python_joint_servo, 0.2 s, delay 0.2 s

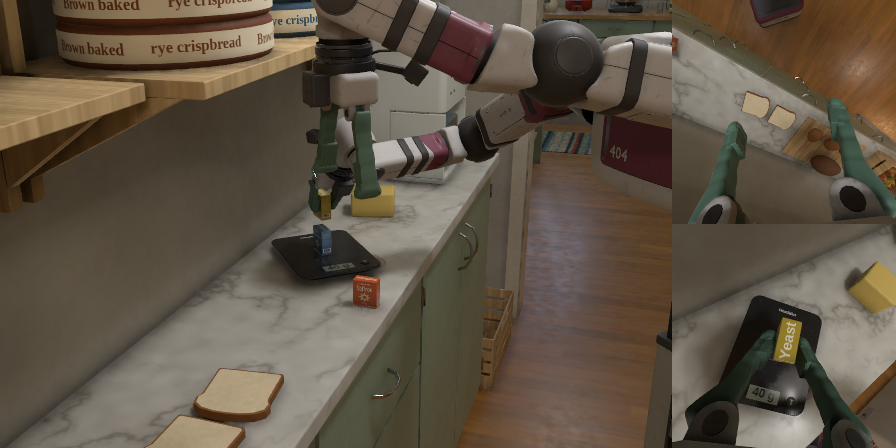R joints -7 58 103 17 -96 -84, 313 -621 1008, 0 -65 -76, -100 0 0, 21. L joints 102 -1 21 -158 115 -151, 524 -53 1242, 0 0 -100, 0 100 0, 100. Torso joints 861. Camera 895 753 1505, -38 -86 -34, -91 41 -2
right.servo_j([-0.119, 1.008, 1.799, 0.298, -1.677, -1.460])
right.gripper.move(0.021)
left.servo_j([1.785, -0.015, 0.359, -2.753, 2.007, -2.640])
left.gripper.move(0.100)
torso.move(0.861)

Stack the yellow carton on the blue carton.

right.servo_j([-0.102, 0.923, 1.728, 0.215, -1.628, -1.500])
right.gripper.move(0.042)
left.servo_j([1.784, -0.016, 0.362, -2.753, 2.009, -2.640])
